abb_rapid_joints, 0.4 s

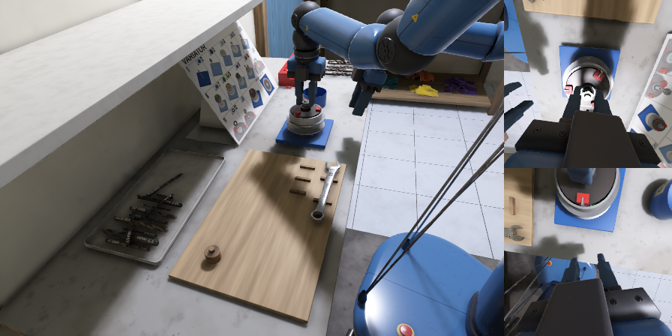R joints -13 -15 114 4 -85 -17, 385 -126 93, 22 13 -97, 51 -86 0, 36. L joints -33 28 66 0 -94 129, 519 -72 114, 0 0 -100, 100 10 0, 27. Torso joints 710. Base. Camera 164 693 544, 47 -62 -62, -84 -54 -9
T_ROB_R: MoveAbsJ [-13.3,-14.8,114.2,4.5,-85.1,-17.2], vmax, fine, tool0;
T_ROB_R: g_MoveTo 35.7;
T_ROB_L: MoveAbsJ [-33.3,28.5,65.5,-0.1,-94.1,129.0], vmax, fine, tool0;
T_ROB_L: g_MoveTo 27.0;
Set_torso [709.6];
Set_base [0.0,0.0,0.0];

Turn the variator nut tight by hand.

T_ROB_L: MoveAbsJ [-33.3,28.5,65.3,0.0,-94.1,127.5], vmax, fine, tool0;
T_ROB_L: g_MoveTo 0.0;
Set_base [-0.1,0.1,0.0];
